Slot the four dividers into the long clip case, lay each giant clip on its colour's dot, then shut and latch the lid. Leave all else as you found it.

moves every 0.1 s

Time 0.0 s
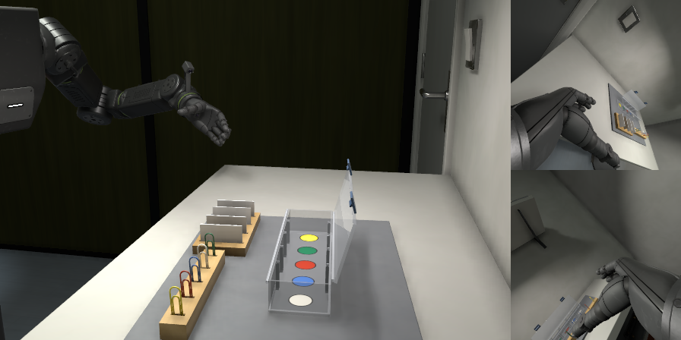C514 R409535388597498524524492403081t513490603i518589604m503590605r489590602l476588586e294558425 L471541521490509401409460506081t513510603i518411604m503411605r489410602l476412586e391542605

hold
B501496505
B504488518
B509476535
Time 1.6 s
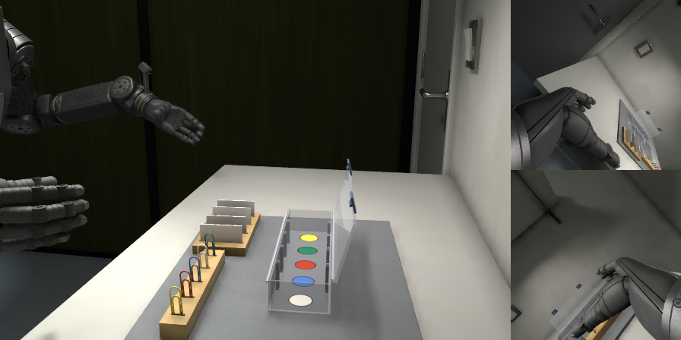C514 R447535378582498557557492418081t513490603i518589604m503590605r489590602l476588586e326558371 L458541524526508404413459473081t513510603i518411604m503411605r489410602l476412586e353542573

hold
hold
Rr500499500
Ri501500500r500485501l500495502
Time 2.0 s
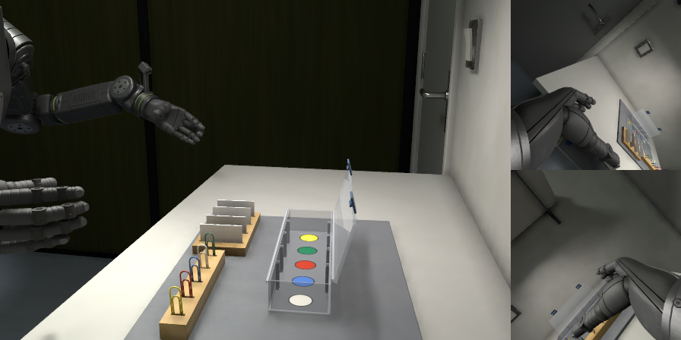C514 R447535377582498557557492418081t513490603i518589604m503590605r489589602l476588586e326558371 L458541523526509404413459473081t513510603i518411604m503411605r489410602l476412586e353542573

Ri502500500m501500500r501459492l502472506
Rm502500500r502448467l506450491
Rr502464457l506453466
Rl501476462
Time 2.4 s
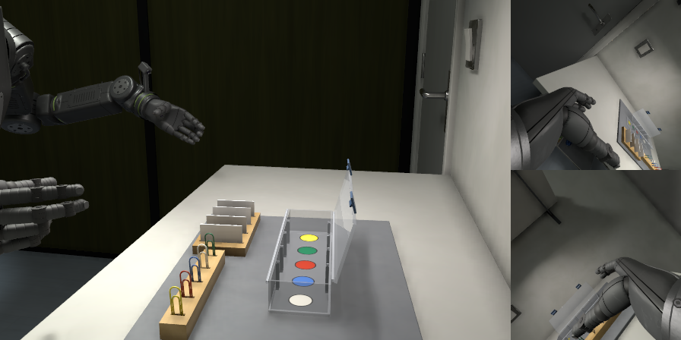C514 R447535378582498557557492418081t513490603i520589604m505590605r491534566l481532566e326558371 L458541523526509404413459473081t513510603i518411604m503411605r489410602l476412586e353542573

Rr501498486l501496477
Rr500499494l501502491
Rr500500496
R501500501499500500500
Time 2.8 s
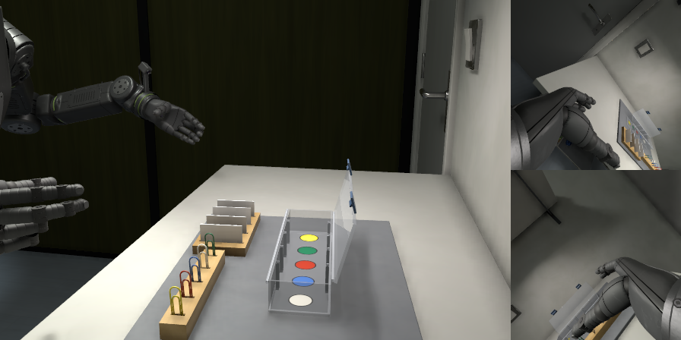C514 R447535378582498557557492418081t513489603i520589604m505590605r492533557l482533551e326558371 L458541523526509404413459473081t513510603i518411604m503411605r489410602l476412586e353542573

R505500504496499500500l500500499
R510500509491498499500
R517500515485496499500e522508491
R524500521478495498500e531510488
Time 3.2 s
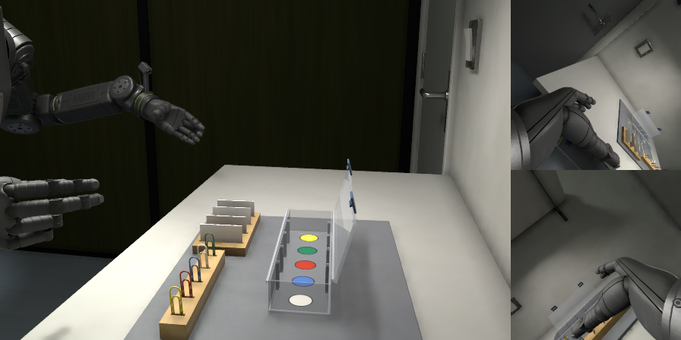C514 R450536380581503559558485420081t513489603i520589604m505590605r492534556l482533550e329559370 L458541523526509404413459473081t513510603i518411604m503411605r489410602l476412586e353542573

R531499527471494498500e540511485
R536498533463493496500e549509481
R540497537455492495500e557506478
R541492542451491493500e564502475
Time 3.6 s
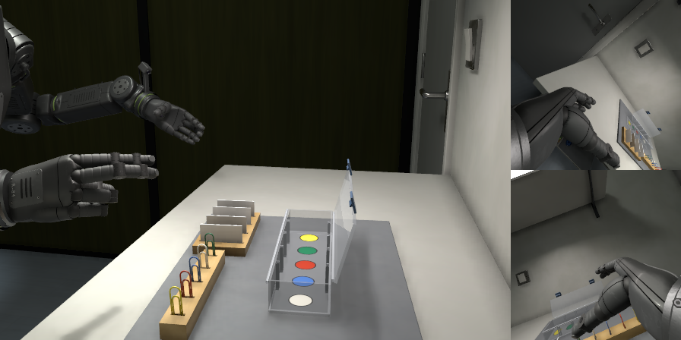C514 R462536392577526559563451440081t513489603i520589604m505590605r492534556l482533550e344563364 L458541523526509404413459473081t513510603i518411604m503411605r489410602l476412586e353542573

R540487549453488491500e569497476
R534482561459484490500e572492478
R526480572463479490500e574485480
R517482577463476490500e574478480
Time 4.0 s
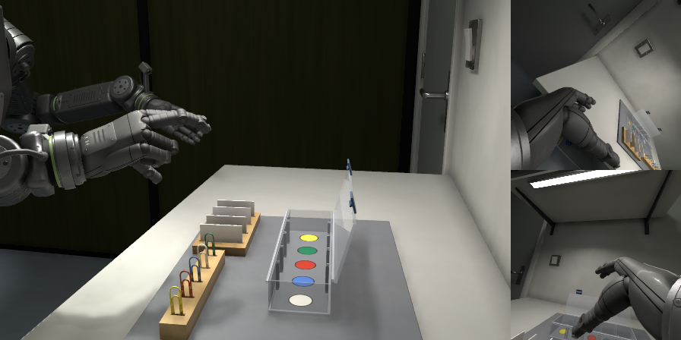C514 R474531411570545556563425481081t513489603i520589604m505590605r492534556l482533550e367562358 L458541523526509404413459473081t513510603i518411604m503411605r489410602l476412586e353542573

R510487575461475490500e572469480
R504493568458475489500e568461480
R500499557456477488500e562453480
R499505544454478487500e555448481
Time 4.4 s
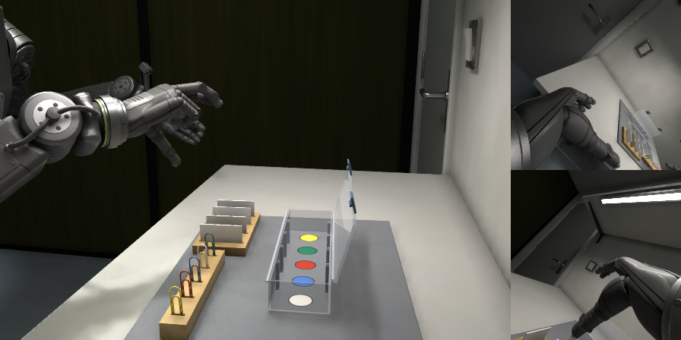C514 R476530433563561548552421533081t513489603i520589604m505590605r492534556l482533550e389552352 L458541523526509404413459473081t513510603i518411604m503411605r489410602l476412586e353542573

R499511529453481487500e547443482
R500514515453483488500e538441482
R502516502455485488500e530441484
R504516490457487490500e522442485
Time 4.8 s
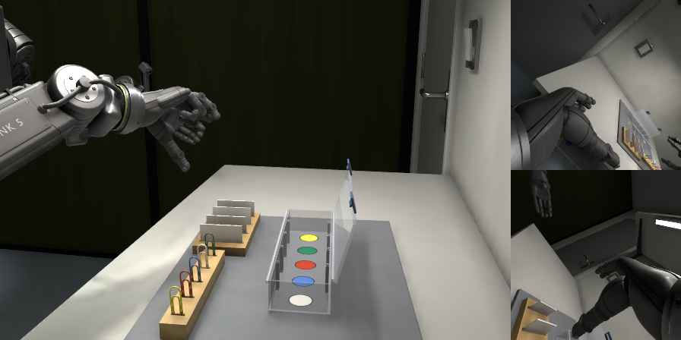C514 R476535438565571525532444577081t513489603i520589604m505590605r492534556l482533550e403534347 L458541523526509404413459473081t513510603i518411604m503411605r489410602l476412586e353542573

R505514481460489491500e515446487
R506511475463492492500e509451489
R506509472467493493500e504457490
R506506471472495495500e502462493
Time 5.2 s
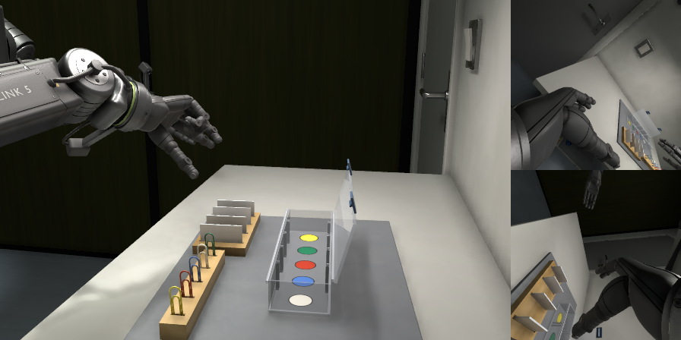C514 R479539429571571502520478596081t513489603i520589604m505590605r492534556l482533550e406518343 L458541523526509404413459473081t513510603i518411604m503411605r489410602l476412586e353542573

R505504473477496496500e499468493
R504502476482497497500e498474495
R503501481486498498500
R501501487491499499500
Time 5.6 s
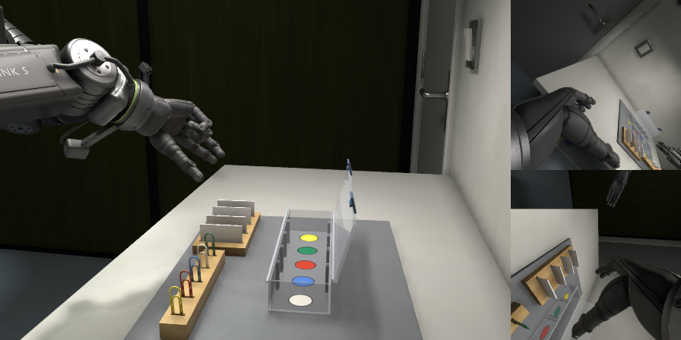C514 R480540422573568491516496599081t513489603i520589604m505590605r492534556l482533550e406509341 L458541523526509404413459473081t513510603i518411604m503411605r489410602l476412586e353542573

R500500493
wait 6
R498499500
hold
hold
hold
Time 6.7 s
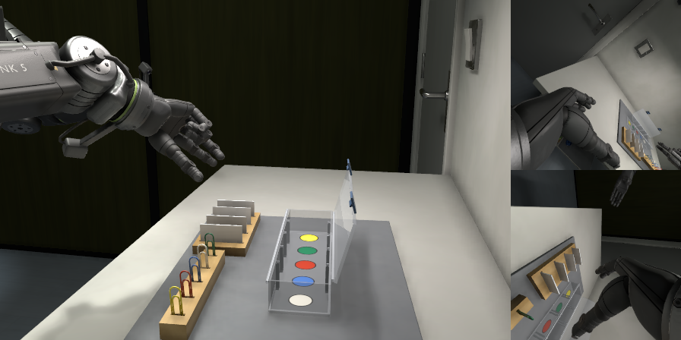C514 R480540420573567488516500599081t513489603i520589604m505590605r492534556l482533550e405508340 L458541523526509404413459473081t513510603i518411604m503411605r489410602l476412586e353542573

R500505500500500502500t500502501i500495501m500498500
R502510500501500505500t500507501i500490501m500492500
R504516500501500507500t500511501i500486501m500488500
R504518500501500508500t500513501i500488500m500488500
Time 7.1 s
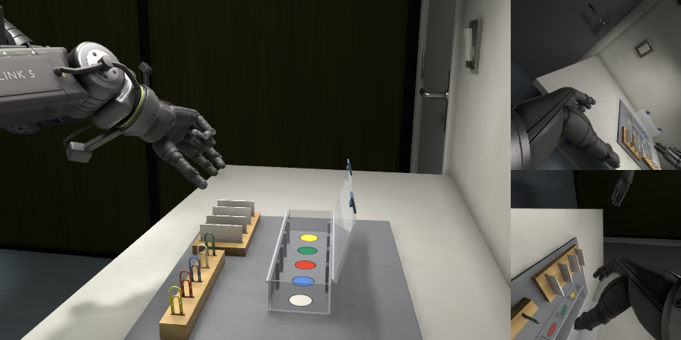C514 R481543421570571489516500599067t513499605i520576606m505580605r492534556l482533550e406508341 L458541523526509404413459473081t513510603i518411604m503411605r489410602l476412586e353542573

R504519500501500508500t500512500i500489500m500488500
R504519500501500508500t500511500i500489500m500488500
R504518500502500508500t500511500i500489500m500488500
R504518499502500508500t500511500i500488500m500488500
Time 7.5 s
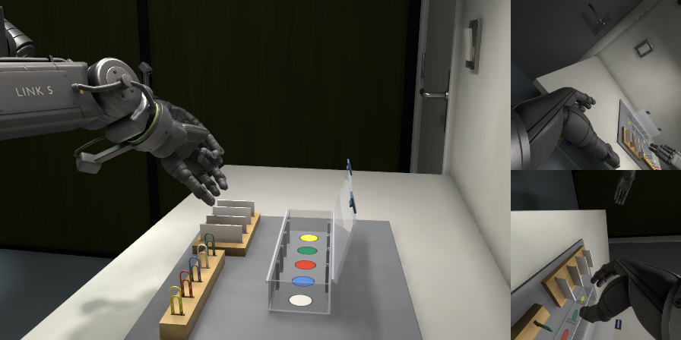C514 R483550421563577490516500599038t513512605i520562606m505565605r492534556l482533550e409509343 L458541523526509404413459473081t513510603i518411604m503411605r489410602l476412586e353542573

R504519499501500508500t500510500i500494500m500488500
R503520500501500507500t500510500i500494500m500495500
R502522500t500504500i500496500m500495500
R501523500t500505500
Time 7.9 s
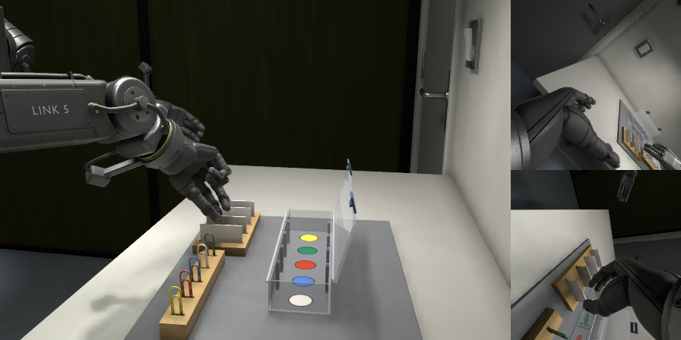C514 R484557421557581491516500599020t513522605i520554606m505556606r492534556l482533550e410511344 L458541523526509404413459473081t513510603i518411604m503411605r489410602l476412586e353542573

R499523499500500501500t500507498i500496499m500495499r500500499
R499521499t500502500i500499500m500499500
R499515500
R499508500i500501500
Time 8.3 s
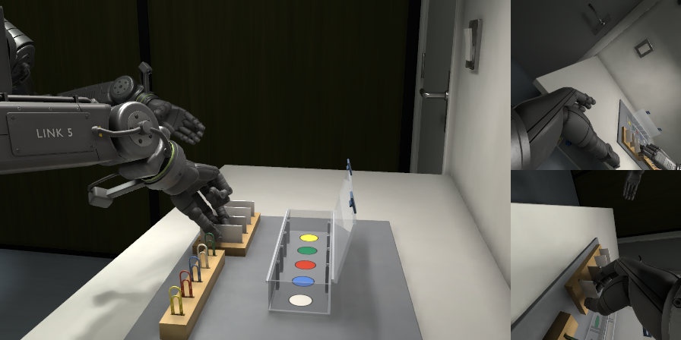C514 R484563421557582491516500599016t513525605i520553606m505554605r492534555l482533550e411514345 L458541523526509404413459473081t513510603i518411604m503411605r489410602l476412586e353542573

hold
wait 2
Rt500507500i500495500m500495500
hold
Rt500507500i500495500m500494500
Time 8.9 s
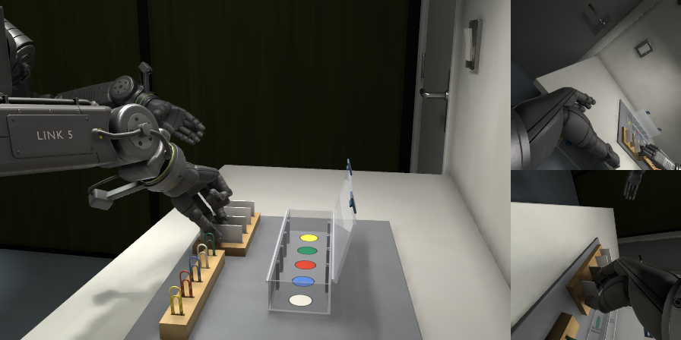C514 R484564421557582491516500599009t513529605i520551606m505550606r492534555l482533550e411515345 L458541523526509404413459473081t513510603i518411604m503411605r489410602l476412586e353542573

Rt500506500i500494500m500494500
Rt500506500i500494500m500494500
Ri500493499m500495499
R499497499t500505498i500497498m500498498e501496500
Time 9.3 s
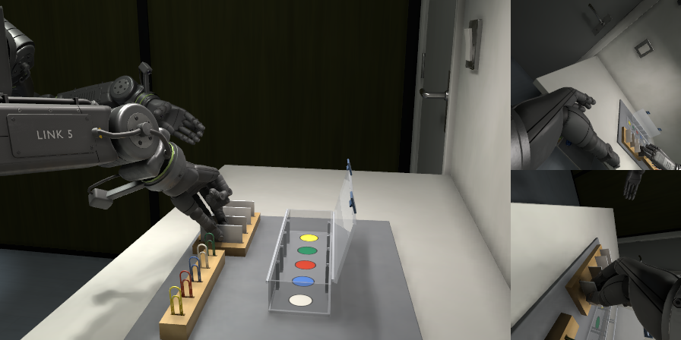C514 R484563421557582491516500599000t513533606i520546606m505545606r492534555l482533550e411515345 L458541523526509404413459473081t513510603i518411604m503411605r489410602l476412586e353542573

R499490499t501510495i499497498m500496497r500501498l500500498e501491499
R499480499t501510496i499498499r500500497
R499470500t501507497i499498499m499497498l501500498
R499467500r500500498l501500498
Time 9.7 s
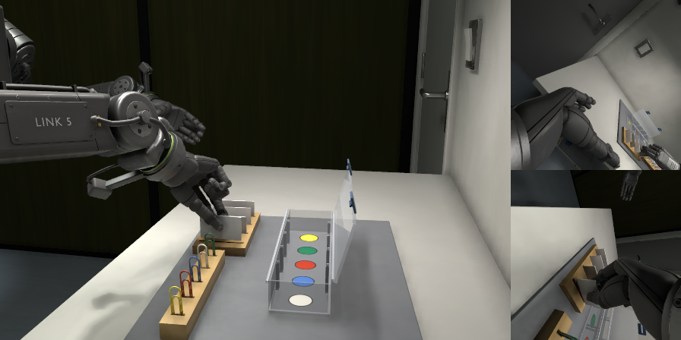C514 R484559420557582491516500599000t513535604i520546606m506545605r492534553l482533548e411511344 L458541523526509404413459473081t513510603i518411604m503411605r489410602l476412586e353542573

R499467500r500500498
R499474500m500497499l500500498
R499484500
R499492500t500506498r500501499l500501499
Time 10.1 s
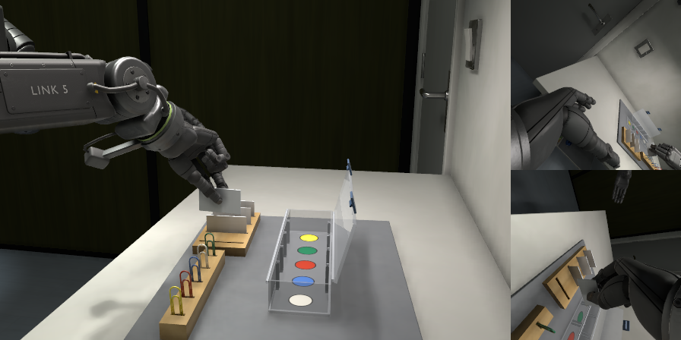C514 R484550421557582491516500599000t513535604i520547605m505546605r492534551l482533546e411508344 L458541523526509404413459473081t513510603i518411604m503411605r489410602l476412586e353542573

hold
hold
hold
R509499500501499501500
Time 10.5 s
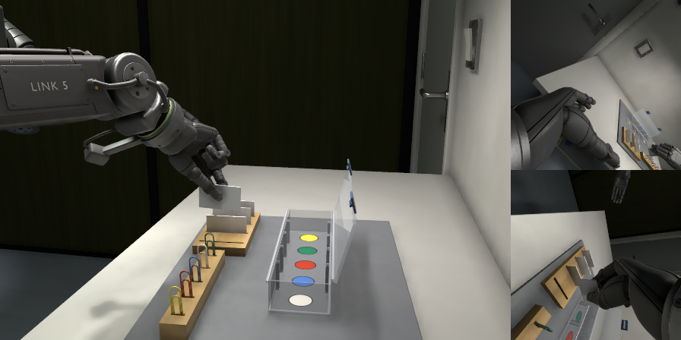C514 R484549421557582491516500599000t513535604i520547605m505545605r492534550l482534545e411507344 L458541523526509404413459473081t513510603i518411604m503411605r489410602l476412586e353542573

R521499501501498502500
R538499503502496504500
R551499505502495505500
R558498506502494505500t501507498i500497499m500496498r499501499l500500499
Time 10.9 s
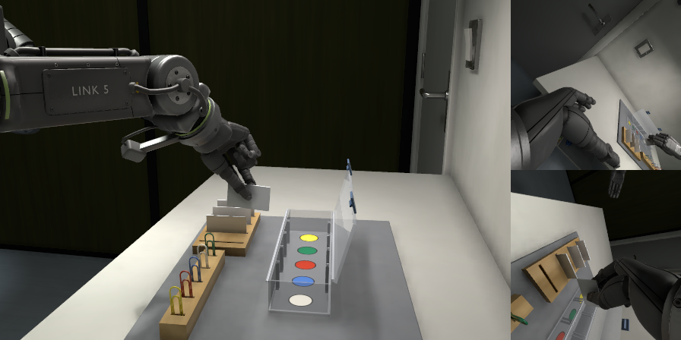C514 R494549421554584494512499599000t513535604i520547605m505545605r492534550l482534545e417508349 L458541523526509404413459473081t513510603i518411604m503411605r489410602l476412586e353542573

R558499506502494504500t501508498i500496499
R548501504502495503500t501509497i499496499m500495498r500501498l500501498
R536505503501496502500
R522508501501498501500r500501498
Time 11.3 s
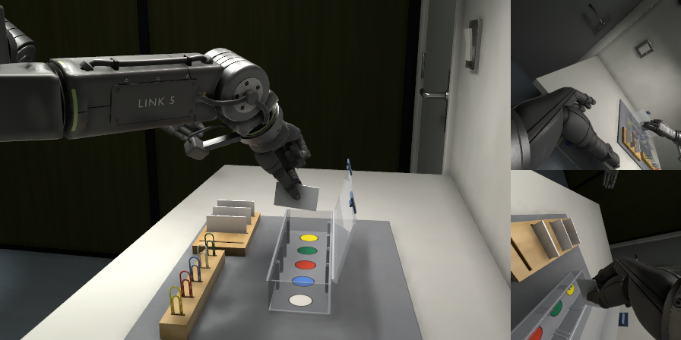C514 R512550423549587499506498600000t513535604i520547606m506545605r492536548l482535543e427510361 L458541523526509404413459473081t513510603i518411604m503411605r489410602l476412586e353542573

R512508500
R505506499
R502504498t500506498i500497499m499496498
Rr500500501
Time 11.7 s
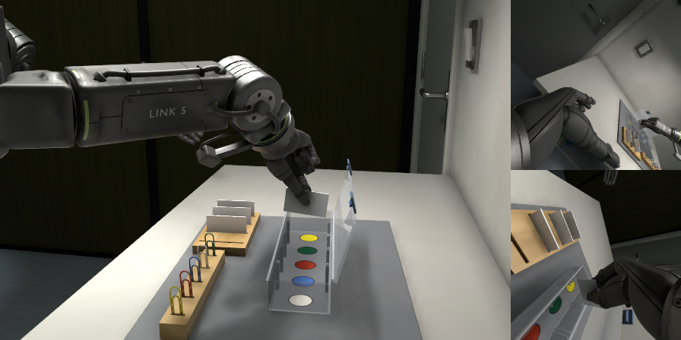C514 R514552423549587500506497600000t513535604i520547606m506545605r492536547l482535543e429512364 L458541523526509404413459473081t513510603i518411604m503411605r489410602l476412586e353542573

Rr500499501l500499501
Rr500499501
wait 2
R500500499
R501501499
R502503499
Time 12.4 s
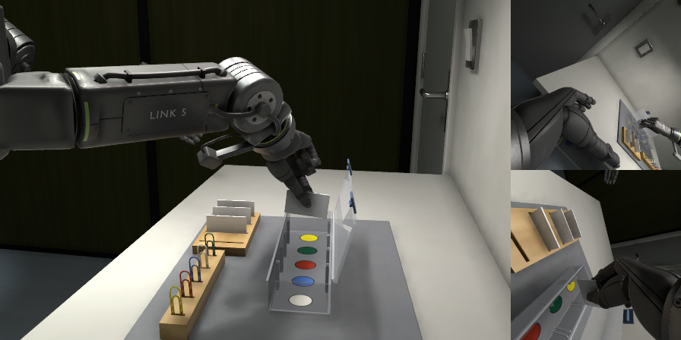C514 R515553423549587500506497600000t513535604i520547606m505545605r492535548l482534544e429512364 L458541523526509404413459473081t513510603i518411604m503411605r489410602l476412586e353542573

R502504499
R502506499
R502507499e501501503
R500507499500500496500
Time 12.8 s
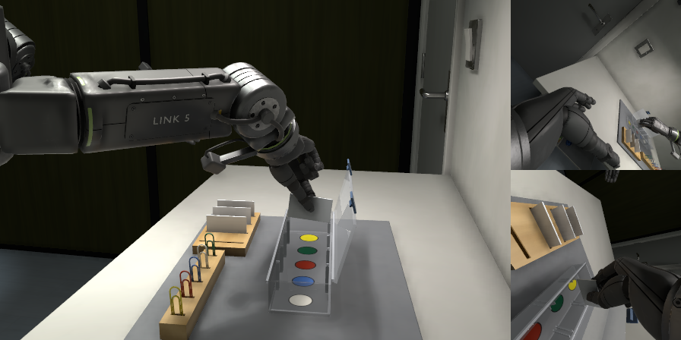C514 R516555423549587500506497600000t513535604i520547606m505545605r492535548l482534544e430513365 L458541523526509404413459473081t513510603i518411604m503411605r489410602l476412586e353542573

R497506499499500492500
R497504499499500492500
hold
R499502500t501508497i499496498
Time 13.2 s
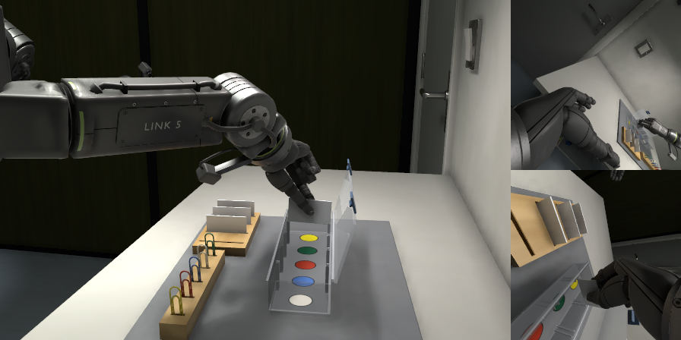C514 R515556423556583499506498600000t513534604i520546606m505545605r492535548l482534544e428514363 L458541523526509404413459473081t513510603i518411604m503411605r489410602l476412586e353542573

Rt501509497m500496498r500501499l500501499
hold
hold
R499507499500500498500t502514494i499494498m499493496
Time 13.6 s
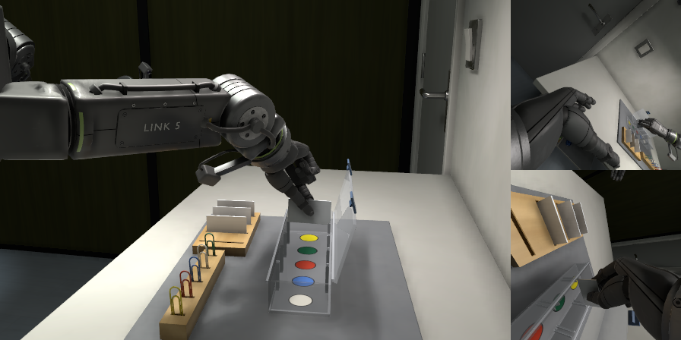C514 R515556423556583499505498600000t513535604i520546605m506545605r492536548l481535543e428514363 L458541523526509404413459473081t513510603i518411604m503411605r489410602l476412586e353542573

R498513499499499496500t503521490i498490496m499490494
R498519499499499496500
R498522499
R499523499m497490495
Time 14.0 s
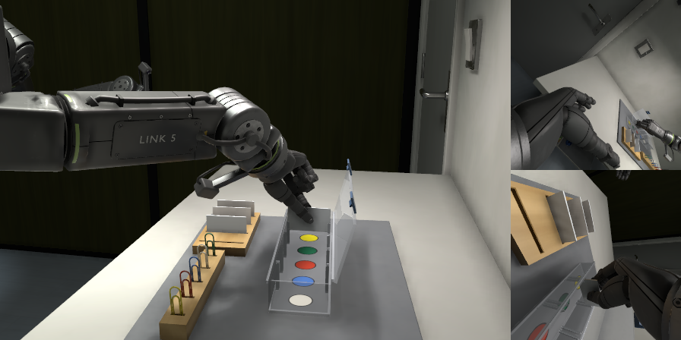C514 R515560423559581499505498600000t513535604i520545605m507545604r492536548l481535543e427516362 L458541523526509404413459473081t513510603i518411604m503411605r489410602l476412586e353542573

R498521499
R498515500
hold
hold
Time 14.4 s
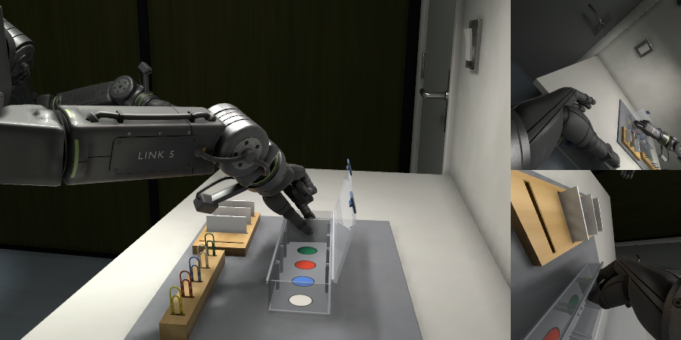C514 R515563423560580499505498600000t512535604i520545605m503544604r492536548l481535543e427518363 L458541523526509404413460473081t513510603i518411604m503411605r489410602l476412586e353542573

hold
R499510499t506530483i497487494m501486492
R499512499499500500500t506533480i496485493m501485491
Ri496484492
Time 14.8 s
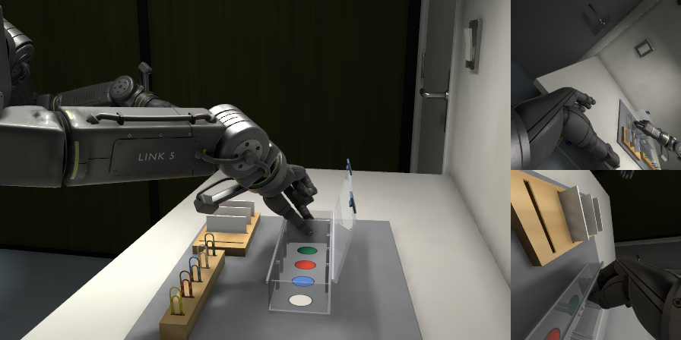C514 R515564423559580499505497600000t512535604i521545605m505544604r492536548l481535543e427519363 L458541523526509404413459473081t513510603i518411604m503411605r489410602l476412586e353542573

hold
Rt505534479r500500499
hold
hold
R498514499
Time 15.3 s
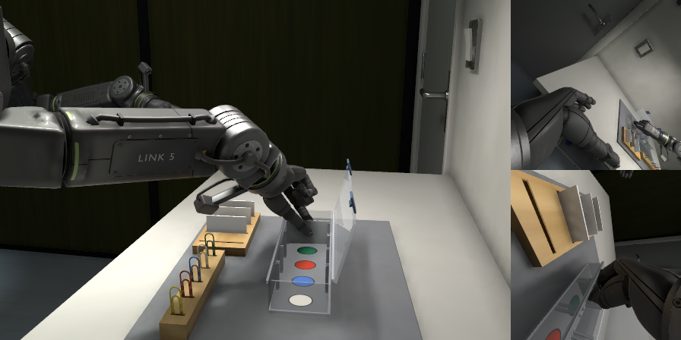C514 R515564423559581499505497600000t512535604i520544605m505544604r492536547l481535543e427519363 L458541523526509404413460473081t513510603i518411604m503411605r489410602l476412586e353542573

R498516498
hold
R498516498
hold
hold
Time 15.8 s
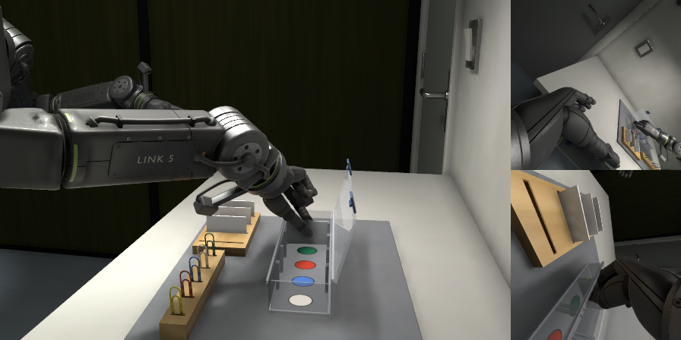C514 R515564423559581500506496600000t512535604i520544605m505544604r492536547l481535543e427519363 L458541523526509404413460473081t513510603i518411604m503411605r489410602l476412586e353542573

R498512499t503518492i498492497m499492496
R498508499t501500500i500499500m500499500
R499504499t500499500i500501500m500501500
R499501498498499499500t501499500i501502500m501502500
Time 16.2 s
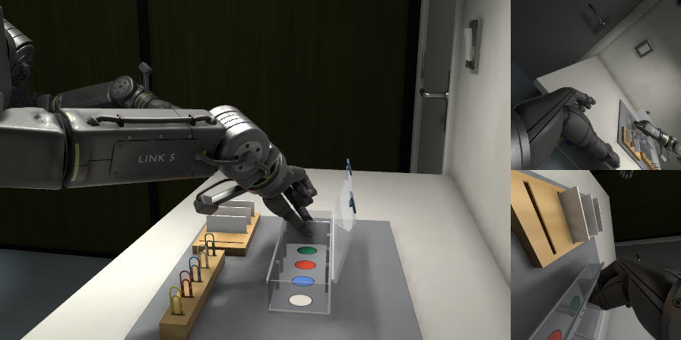C514 R515564423559581499505497600000t512533604i519545605m505545605r492536547l481535543e427519363 L458541523526509404413459473081t513510603i518411604m503411605r489410602l476412586e353542573

R499500498t500499500i501503500m500502500
R499498499t500498500i501503500m500502500e501494499
R498489499t500493500i500508500m500507500r500500502l501499502
R496479501i500509500m500508500r500499503l500499502
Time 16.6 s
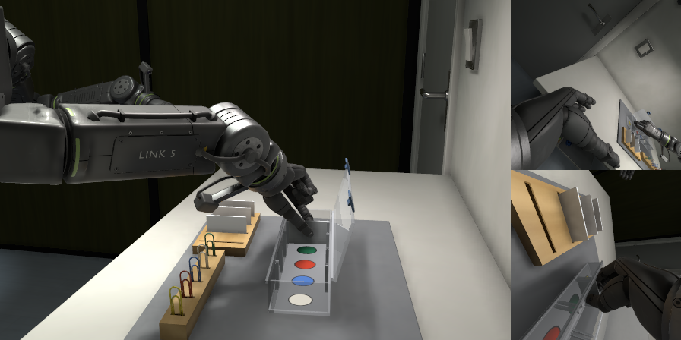C514 R515563423559581499505498600009t512529604i520551605m505551605r492536548l482534544e427518362 L458541523526509404413459473081t513510603i518411604m503411605r489410602l476412586e353542573

R483471504499502500500t501495500i500509499m500505500r500498506l500498504
R466469509499504500500i500501500l500499503
R447475513499506501500r500500503l500500503
R435484517499507502500t500499500r500500502
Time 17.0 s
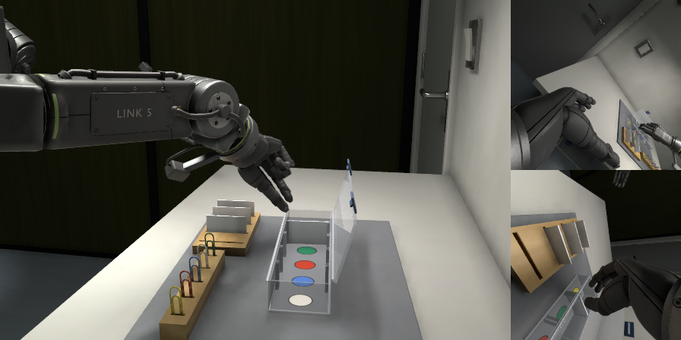C514 R504554426559581495509499600016t513526604i520555605m505554605r492534553l481533548e424511357 L458541523526509404413459473081t513510603i518411604m503411605r489410602l476412586e353542573

R435496516499507502500r500500502
R444506515500507502500i500499500l501499502
R462517510r500500501
R479525505
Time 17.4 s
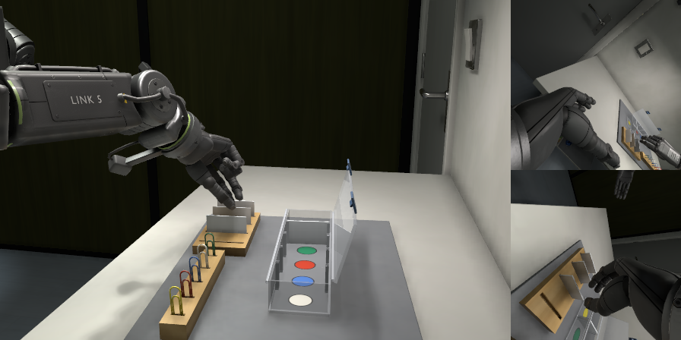C514 R488555430557582491516500599016t513525604i520554605m505554605r492534555l482533550e418510351 L458541523526509404413459473081t513510603i518411604m503411605r489410602l476412586e353542573

R491527502
R496526500
R498518500
hold
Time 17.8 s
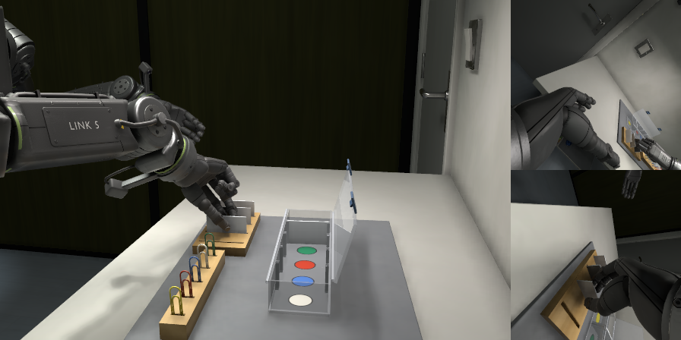C514 R486563430556582491516500599016t513525604i520553605m505554605r492534555l482533550e418515351 L458541523526509404413459473081t513510603i518411604m503411605r489410602l476412586e353542573

hold
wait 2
Rt500502500i501498500m500498500
Rt500505500i501496500m500496500
Rm500496500
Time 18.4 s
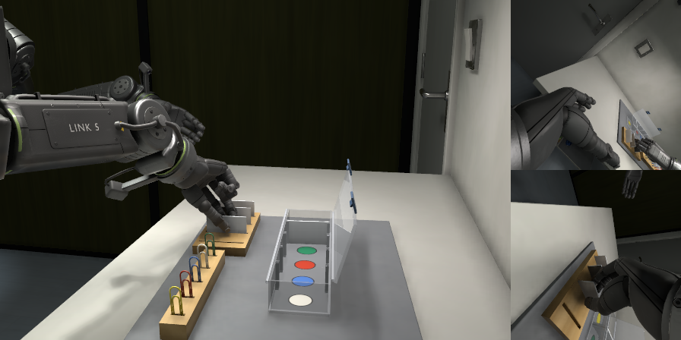C514 R486564431557582491516500599014t513526604i520553605m505553605r492534555l482533550e418515351 L458541523526509404413459473081t513510603i518411604m503411605r489410602l476412586e353542573

R499501499499500500500t500504500i500495500m500496500
Rt500504500i500494500m500496500
Rt500504500i500494499m500496500
Rt500504500i500492499m500496500
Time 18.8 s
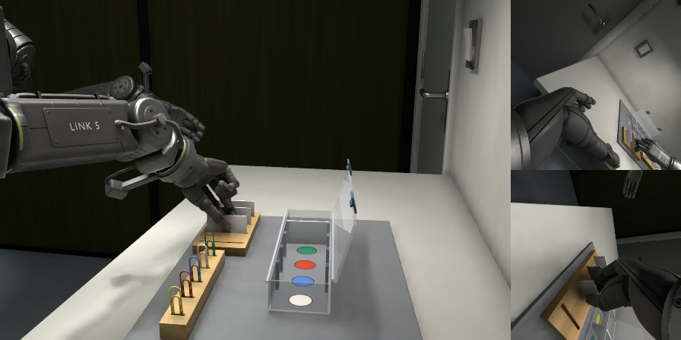C514 R486563431557582491516500599005t513531605i520550606m505548605r492534555l482533550e418515351 L458541523526509404413459473081t513510603i518411604m503411605r489410602l476412586e353542573

Rt500499500i500492499m500496500
R499501498t500502499i500495499m500499500
R499495498t501507498i499497498m500499499l500500499
R499487498t501512496i499497498m500497498r500500497l500500498e502489500
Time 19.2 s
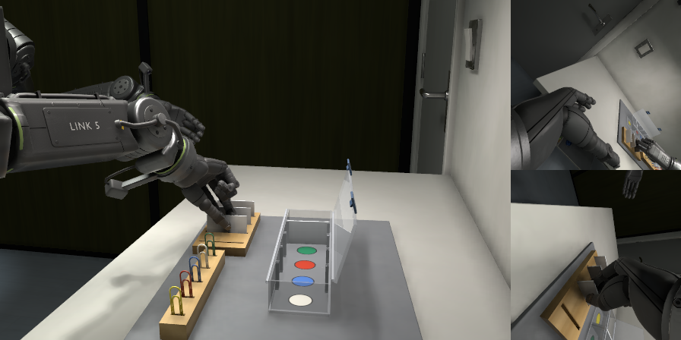C514 R486563431556582490516500599000t513532604i520544605m505545605r492534555l482533550e418515351 L458541523526509404413459473081t513510603i518411604m503411605r489410602l476412586e353542573

R499475499t501509497i499500499l501500498
R499468499t500506498i499499499l501500498
R499466500t500505499i499497499r500500498l501500498
R499469500t500504499r500500498l500500498
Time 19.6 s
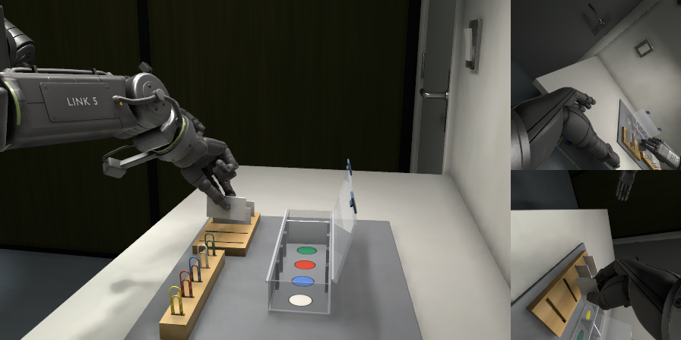C514 R486555430557582490516501599000t513534604i520546605m505545605r492534552l483533547e418510350 L458541523526509404413459473081t513510603i518411604m503411605r489410602l476412586e353542573

R499479500r500500498
R499489499
hold
R499498499
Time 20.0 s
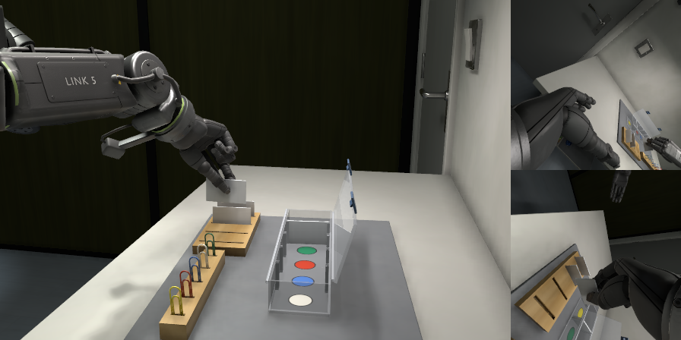C514 R486550430556582490516501599000t513534604i520546605m505545605r492534550l482533546e418507350 L458541523526509404413459473081t513510603i518411604m503411605r489410602l476412586e353542573

hold
hold
R508499493501499501500
R519499485502498502500
R534499474503497504500
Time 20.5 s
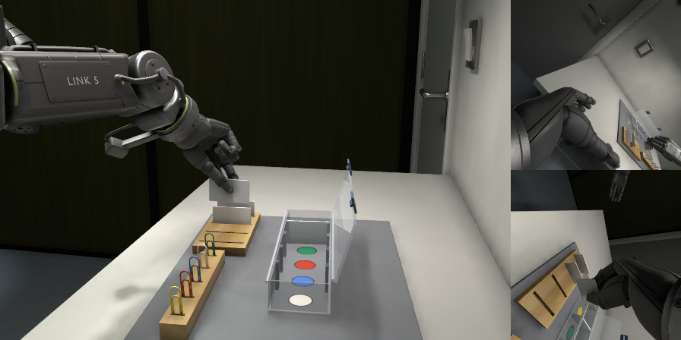C514 R489549429556583491515500599000t513534604i520546605m505545605r492534550l482533546e418507350 L458541523526509404413459473081t513510603i518411604m503411605r489410602l476412586e353542573

R545499466503496505500t500506498i500498499r499501499l500501499
R551498462503495505500
R551498462504495505500t500507497m500496497
R543501469503495503500t500508497i499497499r500501498l500501499
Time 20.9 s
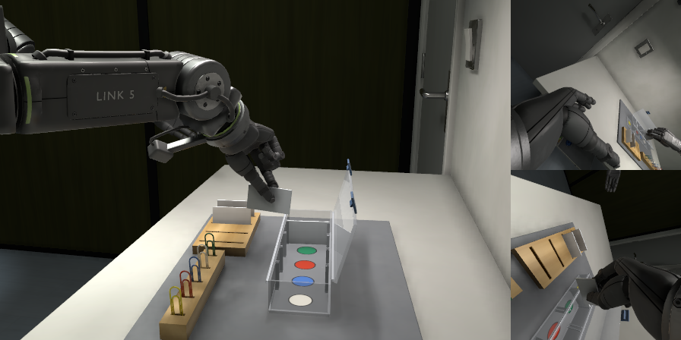C514 R504549418551586497510498599000t513534604i520546605m505545605r491534550l482534545e421508353 L458541523526509404413459473081t513510603i518411604m503411605r489410602l476412586e353542573

R532504477503496502500
R520507487m499496498l500501499
R511507493r500501499l500501499
R505506497t500506498m499496499
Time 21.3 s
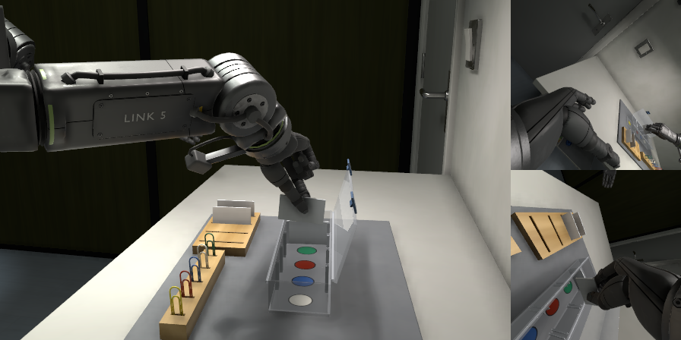C514 R513551412549587501507495600000t513534604i520546605m505545604r492535548l482535544e425511358 L458541523526509404413459473081t513510603i518411604m503411605r489410602l476412586e353542573

Rt500505498i500498499m500497499
R500502500r500500501l501499501
hold
hold
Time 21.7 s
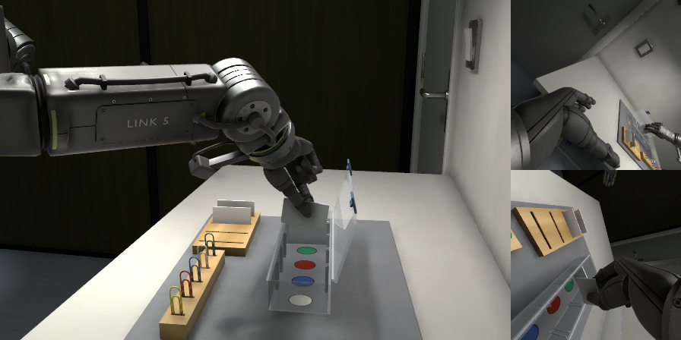C514 R513552412549587501507495600000t513534604i520546605m505545605r492536548l482534544e425512358 L458541523526509404413459473081t513510603i518411604m503411605r489410602l476412586e353542573

hold
R500501499499500501500
R501502499498499501500
R501504499
R502505499
